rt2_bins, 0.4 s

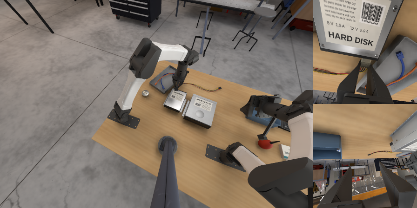R 305 -337 122, 68 28 -68, -39 92 -1, 75. L 392 62 28, 11 -1 -99, 8 100 -1, 20. Camera -99 24 628, 46 17 -87, 36 -93 0

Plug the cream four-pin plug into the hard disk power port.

0 128 128 128 128 128 128 0 123 129 128 128 129 128 221
